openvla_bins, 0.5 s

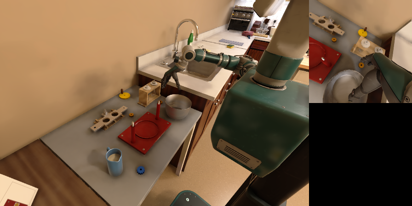R 100 -96 923, 5 95 31, -81 -15 57, 96, tips 15 -12 123, 21 106 124, 4 106 125, -13 107 122, -28 104 102. Base. Camera 627, 7 -81 -58

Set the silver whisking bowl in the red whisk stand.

136 118 142 101 168 169 255 128 128 128 128 128 128 128 128 128 128 128 128 128 128 128 128 128 128
